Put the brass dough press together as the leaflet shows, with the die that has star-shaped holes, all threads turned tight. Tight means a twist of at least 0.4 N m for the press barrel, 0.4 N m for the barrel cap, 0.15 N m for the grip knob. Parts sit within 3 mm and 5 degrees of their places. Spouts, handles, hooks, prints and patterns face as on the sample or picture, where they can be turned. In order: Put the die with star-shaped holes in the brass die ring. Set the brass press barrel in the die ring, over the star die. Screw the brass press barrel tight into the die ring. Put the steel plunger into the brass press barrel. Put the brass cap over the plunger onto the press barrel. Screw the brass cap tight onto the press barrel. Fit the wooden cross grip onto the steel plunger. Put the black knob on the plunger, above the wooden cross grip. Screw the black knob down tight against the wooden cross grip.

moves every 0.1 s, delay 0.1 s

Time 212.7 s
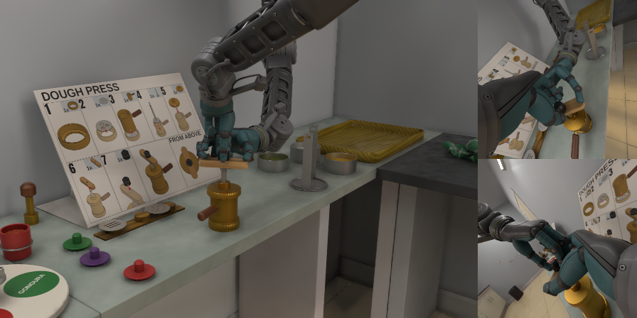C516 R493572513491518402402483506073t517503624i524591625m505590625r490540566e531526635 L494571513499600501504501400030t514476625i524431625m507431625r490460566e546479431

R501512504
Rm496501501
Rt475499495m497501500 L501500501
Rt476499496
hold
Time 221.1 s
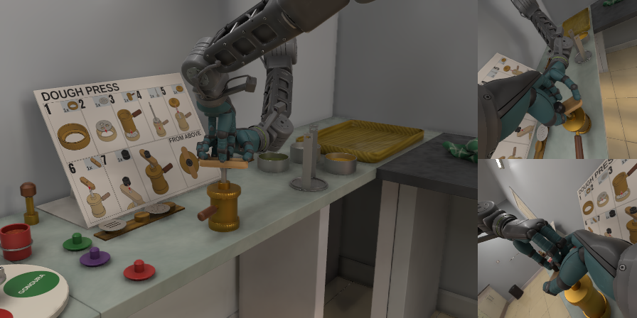C516 R493572512492518402401484505072t518504624i524590626m506591625r490540566e531526635 L494571513500600501486501401031t515476625i524430626m506430625r490460566e543481432

hold
L500500501500501500500
Rt473500496 L500499501
L500499500499501501500
hold
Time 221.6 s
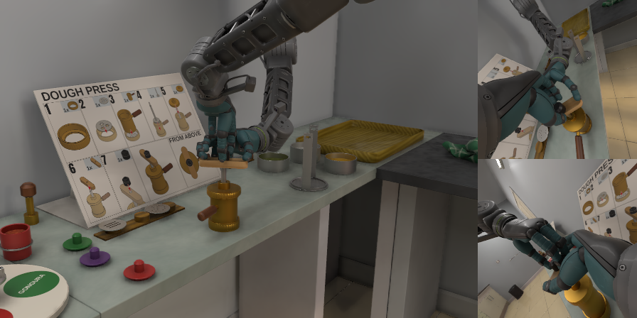C516 R493572513492518402401484505071t519505624i524590626m506591625r490540566e531526635 L494570513500600501485501401031t515476625i524430626m506430625r490460566e542481432

hold
Rt472500495
Rt472499495 Lt500494500i500506500m500504500
Rm499498501 Lm500510500
Lt500494500i500506500m500507501
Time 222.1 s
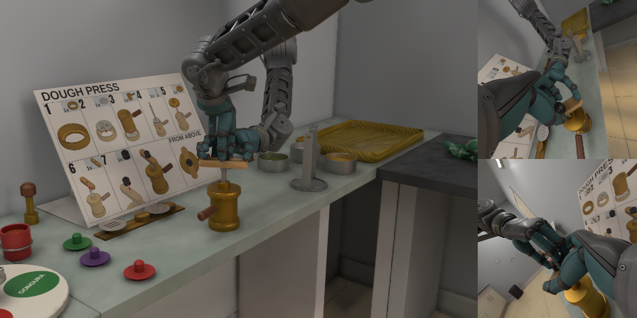C516 R493572512492518402401484505071t519504624i524590626m506591625r490540566e531526635 L494570513499600500484500401025t515473625i524433626m506433625r490460566e542481432

Lt500499500i500506500m500505500
Rm498498500 Lt500494498i500503499m500502498
Lt501481494i499507497m499508496r500500498
Lt503472489i498511495m499512494r500500497
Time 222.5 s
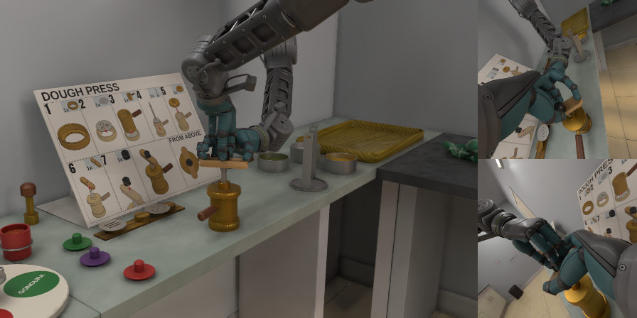C516 R493572513492518402401484505071t518504624i524590626m506591626r490540566e531526635 L494570513499600500484500401018t515471625i524438625m507437625r490460566e542481432

Lt502478492i498509497m499510496r500500497
Rt473500496 Lt502478492i498509497m500511495r500500497
L500499502500503500500r500500497
L500499502501507500500t502475491i499511497m499513495r500500497
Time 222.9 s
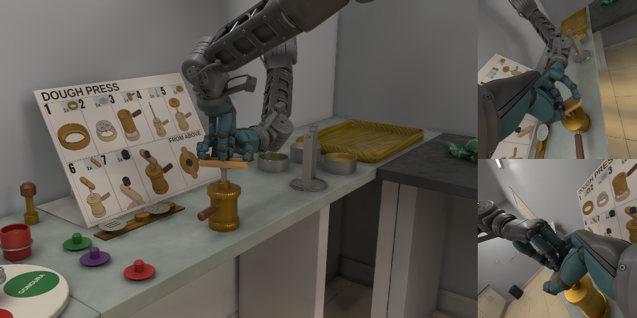C516 R493572512492518402401484505071t518504624i524590626m506591626r490540566e531526635 L494571513499600500484500401016t516469624i523439625m506437625r490459562e542481432

Rt473500495 L500499501501511499500t502478492i499509497m499511496r500500497
L500499501500514499500t501475490i498511496m499512495r500499497
L500500502500516500500t501472488i498512495m500513494r500499497
Rm498498500 L500500501500517500500t500475490i498511496m500511495
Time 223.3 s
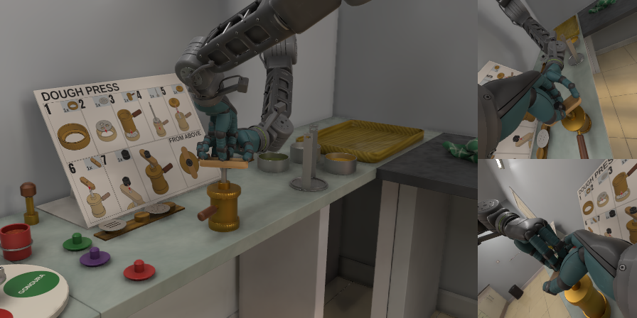C516 R493572513492518402401484505071t518504624i524590626m506591625r490540566e531526635 L494571513500600501468501405015t517469624i523439625m505439625r490459558e538482434

L501499501500517500500t499472489i498513496m500511495r500499499
Rt473501496 L501499502500517500500t498470487i498515495m500513494r500499499
Rt473502496 L501500501500517500500t496470487i498516494r500499499e484501506
L501500501500517499500t494471488i498515494m500511494
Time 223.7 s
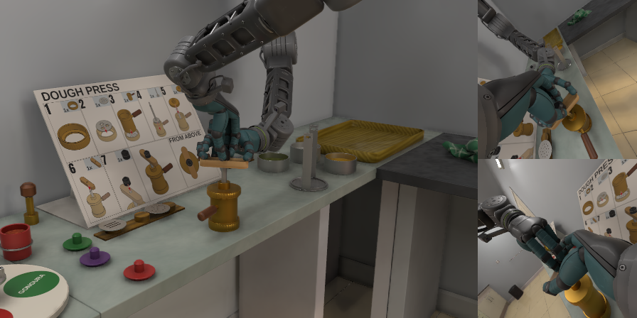C516 R494572512492518402401484506072t518503624i524590626m506590625r490540566e531526635 L494571513499600501447501416014t522468624i523438625m506440624r490458556e533484436

Rm498498500 L501500500500517499500t492473489m500510495
L501499501500517500500t491474489i499514495m500509495
L501499501500513500500t490475489
L501500501500509500500t489475489i499514495
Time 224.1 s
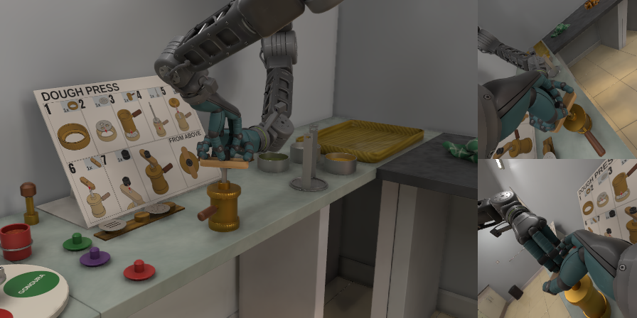C516 R494572512491518402401484506072t519504624i524590626m507590625r490540566e531526635 L494571513500600501429501430014t522468624i523438625m506441624r490457556e528485439

Rm498499500 L501500500500507500500t488475490m500509496
R500512505 L501500500500506500500t487476490i498513496
L501500500500506500500
L501500500499507500500
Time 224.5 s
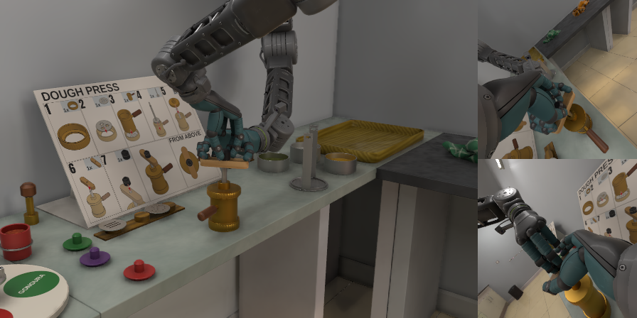C516 R494572512491518402401484506072t519504624i524590626m506590625r490540566e531526635 L494571513500600502423501436014t521468624i524437625m505440625r490457556e526485440

Rm498499501 L501500501499507499500t488477490
L501500501500506499500
L501500500500506500500
L501500500500506500500
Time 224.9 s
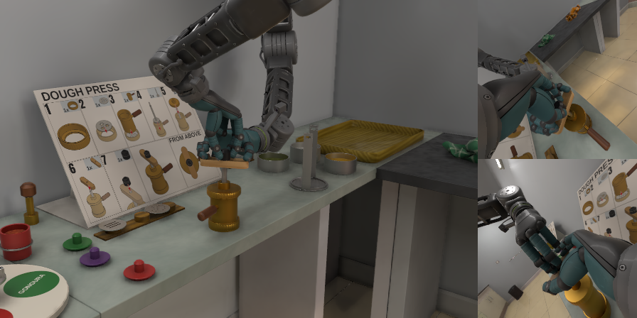C516 R494572512491518402401484506072t519504624i524590626m506590625r490540566e531526635 L494571513500600501418501442014t520468624i524437626m505441625r490457556e524485441

L501500500500507500500
L501500501500507500500
L501500501499507500500
L501499500499506500500
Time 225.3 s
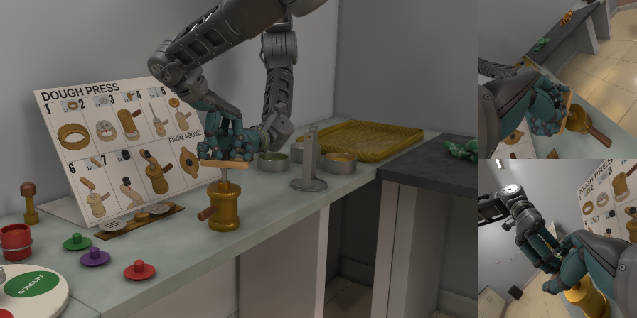C516 R494572512491518402401484506072t519504624i524590626m506590625r490540566e531526635 L494571513500600502414501449013t520468624i524437626m505441624r490457556e522486442

Rm498500501 L500500501500500500500
hold
Rt472501496
R501512504 L501500500
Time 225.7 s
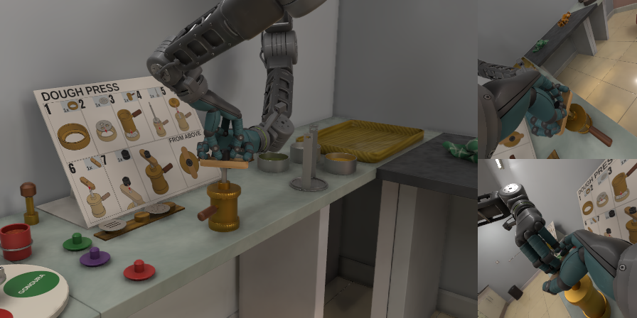C516 R494572512491518402401484506071t519504624i524590626m506591626r490540566e531526635 L494571513500600502414501450014t520468624i524437625m505441625r490457556e522486442

Rm498499500
Rt472500496
L501500501
Rm497499500
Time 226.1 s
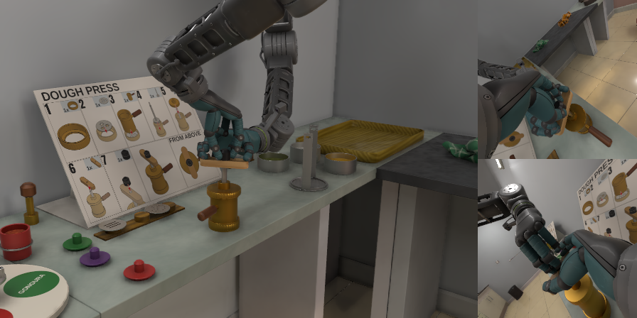C516 R494572512491518402401484506071t519504625i524590626m506591625r490540566e531526635 L494571513500600502414501450014t520468624i524437625m505441625r490457556e523486442

Rt472499496 L501500501500503500500
L501500501500505500500
Rt472499495 L500500501500509500500
L500500501500512500500
L501500501500514500500
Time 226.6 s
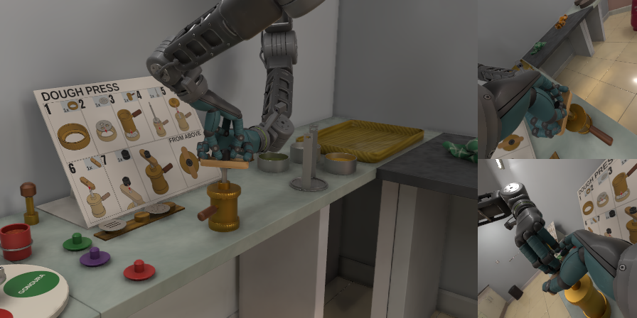C516 R494572512491518402401484506072t519504625i524590626m506591625r490540566e531526635 L494571513501600502410502457013t521468624i524437626m505441624r490457556e521486443

L500500501500500500500
Rt472499495
R501512504 L501500500
R501512505m498499500 L501500501
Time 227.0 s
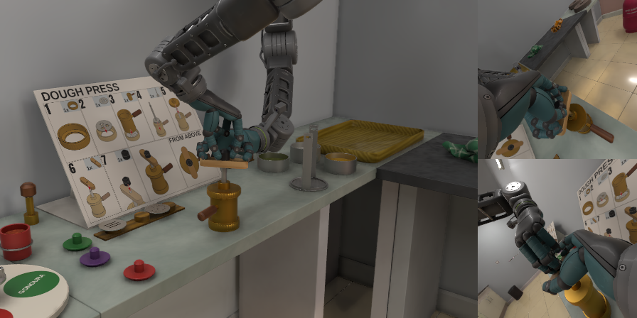C516 R494572512491518402401484506072t518504624i524590626m506591625r490540566e531526635 L494571513501600502409502458013t521468624i524437626m505441624r490457556e521486443

hold
Rt472499495 Lt493480493i498511496m501507496
Rm499499501 Lt494491497i499505498m501503498
Lt500501500i500499500m500499500
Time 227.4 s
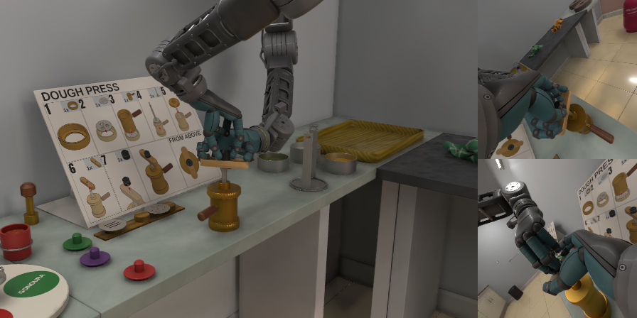C516 R494572512491518402401484506072t518504624i524590626m506590625r490540566e532526635 L494571513501600502409502458014t522468624i524437625m505441624r490457556e521486443

Rt473500495 Lt499503500i500498500m500497500
Lt499504500i500496500m500495500
L501500500500500500500t496507500i500494500m500490500r500501503
Rt473500496m498499501 Lt494507500i500496500m501491501r500501505
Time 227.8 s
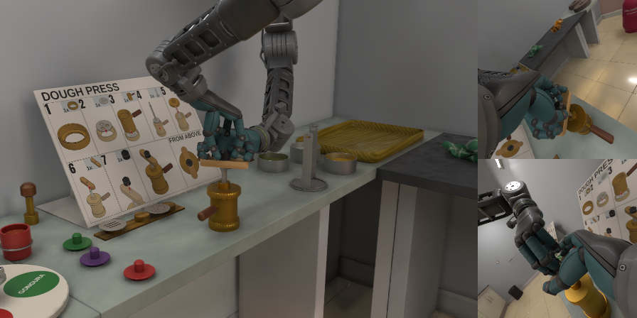C516 R494572512491518402401484506072t519504624i524590626m506591625r490540566e531526635 L494571513501600502409502458024t521473624i524432626m505435624r490458556e521486443

Lt495503501m501495501r500501505
Rt474500495 Li499500500r500501506
Lt499499500r500501505
Rm498498500 Lr500501504
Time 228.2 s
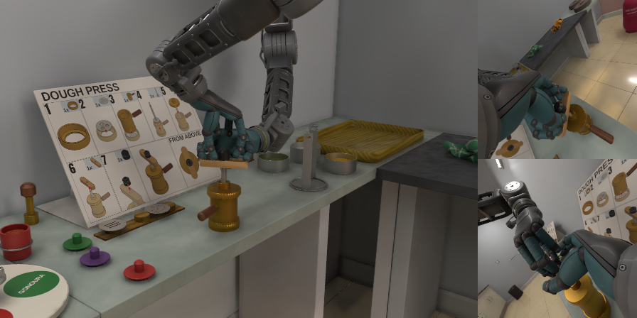C516 R494572512491518402401484506071t519505624i524590626m506591626r490540566e531526635 L494571513501600502409502458031t516476625i524430626m506430625r490459564e521486443

R501509504504499501500t473500496
R500505504504499499500t474500496m499498499
R500501504504499499500t475500496 Lt499500500
R500497503504498499500t477501496
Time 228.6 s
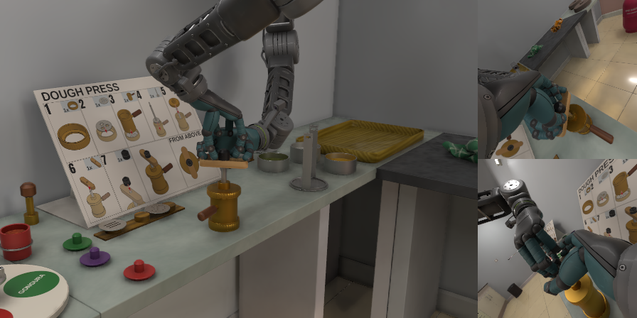C516 R494571512493521402401487505072t514503624i524590626m506590625r490540566e533526636 L494571513501600502409502458031t516476624i523430626m506430625r490460566e521486443

R500492504t479502496
R500488505502499501500t484502497m501501500
R501489511t490502498
R500492519t496503499 Lt499501500
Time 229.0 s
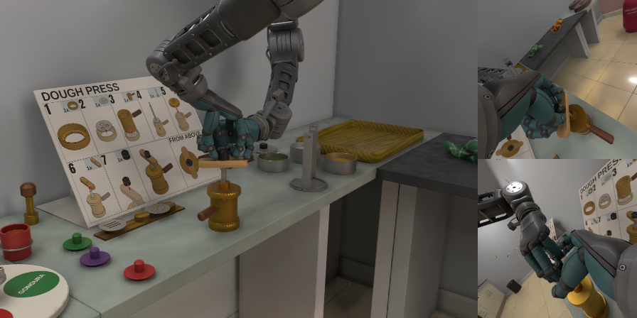C516 R494567514494523403401488503071t497504621i524591626m506590625r490540566e537524640 L494571513501600502409502458031t515476624i523430626m506430625r490460566e521486443

R501496530t500503500
R502499539t507501502
R502501537t515498503
R501501529t515497503
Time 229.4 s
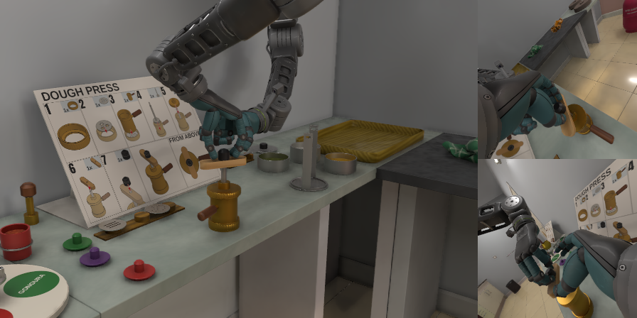C516 R494566528494524403401487503070t504505623i524591626m506590625r490540566e536521653 L494571513501600502409502458031t515476624i523430626m506430625r490460566e521486443

R501501515t511498502
R501500506
hold
hold
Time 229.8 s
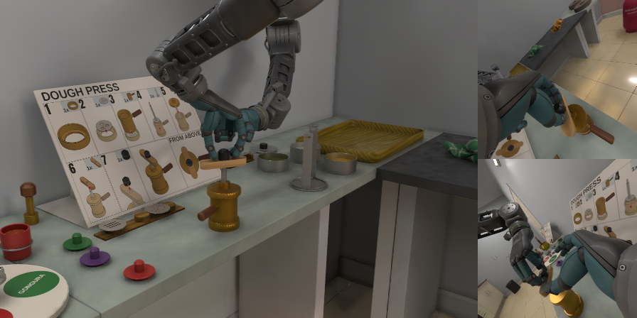C516 R495566532494523403401487503072t515503625i524591626m506590625r490540566e536519656 L494571513501600502409502458031t515476624i523430626m506430625r490460566e521486443

Lt500498500i500503500m500503500
Lt500495500i500505500m500505500
Li500506500m500505500
Lt500496500i500506500m500505500
Lt500496500m500505500
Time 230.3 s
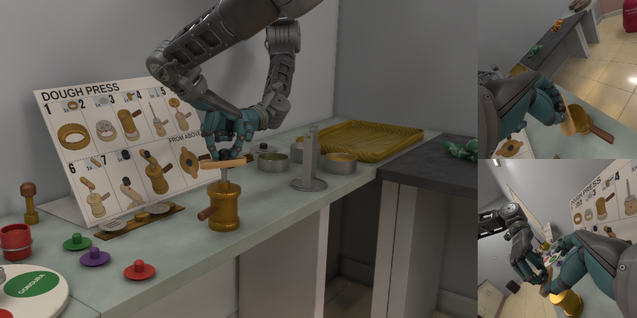C516 R494566532494523403401487503072t515503625i524591626m506590625r490540566e536519656 L494571513501600502409502458022t515473624i523436626m506435625r490460566e521486443

Lt500498499i500501499m500501499
Lt501493498i500503498m500502498r500500499
Lt501488497i499506498m500504498r500500497
Lt501487496m500505498
L500500500500505500500i499507498m500505498r500500497
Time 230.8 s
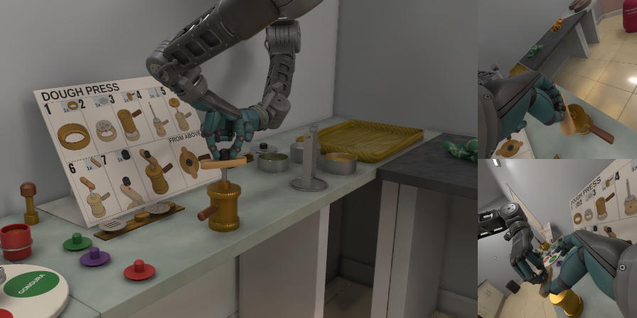C516 R494566532494523403401487503072t515503625i524591626m506590625r490540566e536519656 L494571513501600502409502458017t515470624i524438625m506438624r490460563e521486443

L500500501500511500500t501488497i499508498m500505498r500500497
L500500501500520500500
L500500501500528500500r500500497
L500500501500532500500
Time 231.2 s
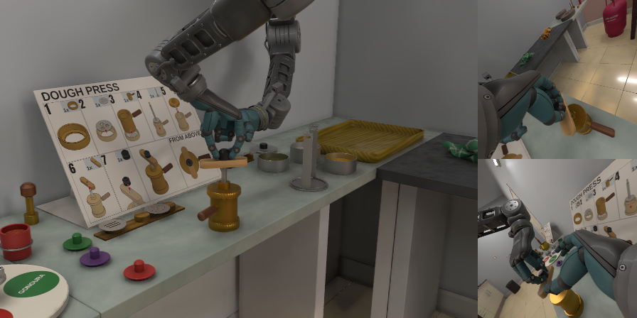C516 R494566532494523403401487503072t515503625i524591626m506590625r490540566e536519656 L494571513501600502403502478016t515470624i524439625m506439624r490460560e518487445

L500500501500533500500i499507498r500499497e478498516
L501500501500533500500
L500500501500533500500
L501500501500528500500r500499499
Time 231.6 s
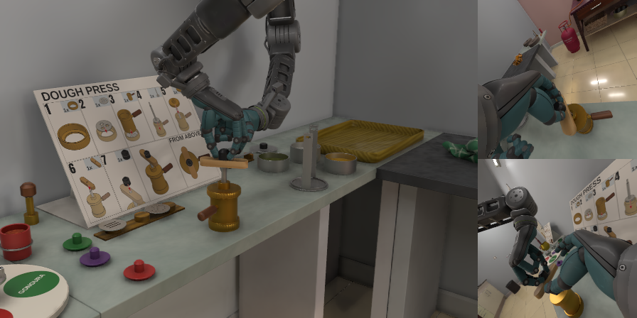C516 R494566532494523403401487503072t515503625i524591626m506590625r490540566e536519656 L494571513502600502405501530016t516470624i524438625m506439624r490459557e508486453

L501500501500522500500
L501500500500513500500
Lm500504499r500499499
L500500500500501500500
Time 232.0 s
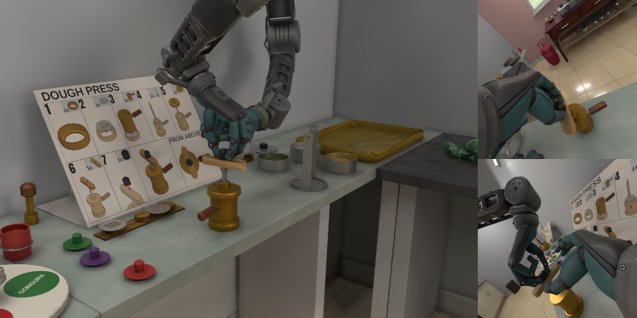C516 R494566532494523403401487503072t515503625i524591626m506590625r490540566e536519656 L494571513502600501413501549016t516470624i524438625m506439624r490458556e505486455

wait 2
Li498506498
Lt500495499i499503499m500502499
Lt500501500i500499500m500499500
Lt500503500i501498500m500497500
Lt500504500i500496500m500495500
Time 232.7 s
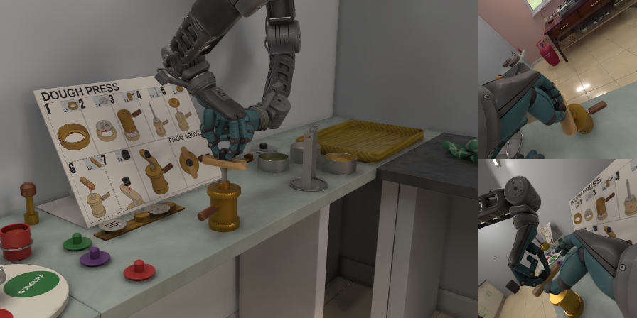C516 R494566532494523403401487503072t515503625i524591626m506590625r490540566e536519656 L494571513502600501413501550020t516472624i524437625m506437625r490457556e505486455

Lt500508500i500490500m500491500r500501503
Lt500506500i500492500r500501505
Li500495500r500501506
Lr500501506
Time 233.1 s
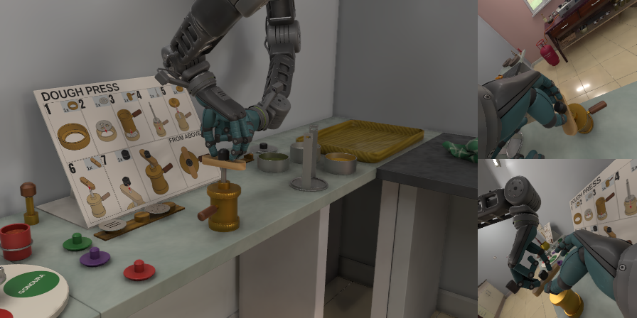C516 R494566532494523403401487503072t515503625i524591626m506590625r490540566e536519656 L494571513502600501413501550036t515479624i524428625m506428625r490458560e505486455

L500495500r500501505
L500489500
L499484499
L498482497
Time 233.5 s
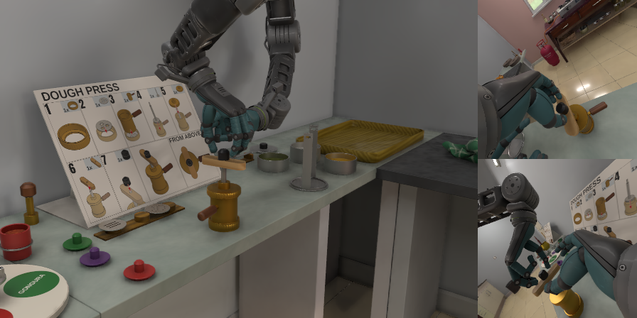C516 R494566532494523403401487503072t515503625i524591626m506590625r490540566e536519656 L494568513502600501413501550036t515479624i524428625m506428625r490459565e505485454

L493480491r500500501
L486478483
L479482474
L474489468
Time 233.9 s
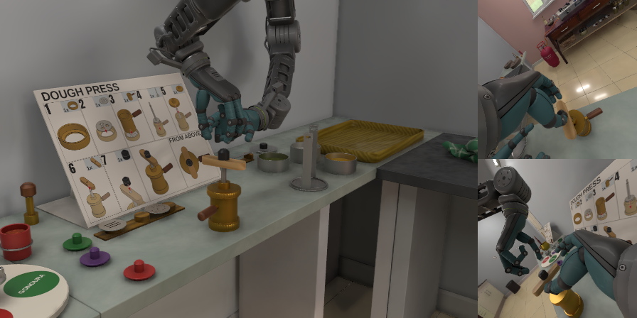C516 R494566532494523403401487503072t515503625i524591626m506590625r490540566e536519656 L489559506502600501413501550036t515479624i524428625m506428625r490459566e506479449

L476494470e501486491
L481496477
L489498488
L496500495
